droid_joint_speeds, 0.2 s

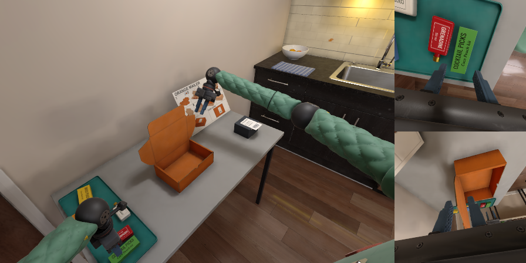R joints 79 18 -65 50 106 -95 -81, 1000 -53 228, -25 56 -79, -91 -41 1, 29. L joints 80 86 -95 126 -100 79 -27, 546 491 87, 0 0 -100, -93 -38 0, 52. Torso joints 670. Base. Camera 130 330 816, 73 -31 -61, -41 -91 -4

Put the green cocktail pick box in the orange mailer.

[0.00, 0.00, 0.00, 0.00, 0.00, 0.00, 0.00, 0.74, 0.00, 0.00, 0.00, 0.00, 0.00, 0.00, 0.00, 0.53, 0.000, 0.000, 0.000, 0.00]
